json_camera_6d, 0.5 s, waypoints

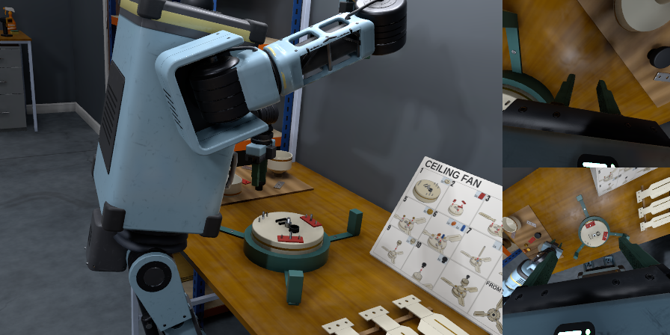R 252 -291 1272, -6 94 34, 34 34 -88, 110. L 23 38 1576, -5 94 33, 44 -27 85, 40. Base. Camera 668, 6 -94 -34
{"right": {"position": [0.252, -0.291, 1.272], "rotation": [0.937, -0.059, 0.344, 0.343, 0.338, -0.877], "gripper": 0.110}, "left": {"position": [0.023, 0.038, 1.576], "rotation": [-0.895, -0.190, 0.404, 0.443, -0.271, 0.855], "gripper": 0.040}, "base": [0.000, 0.000, 0.000]}

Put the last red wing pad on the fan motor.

{"right": {"position": [0.253, -0.291, 1.272], "rotation": [0.937, -0.059, 0.343, 0.342, 0.338, -0.877], "gripper": 0.110}, "left": {"position": [-0.020, -0.009, 1.759], "rotation": [-0.749, -0.260, 0.610, 0.660, -0.211, 0.721], "gripper": 0.040}, "base": [0.000, 0.000, 0.000]}
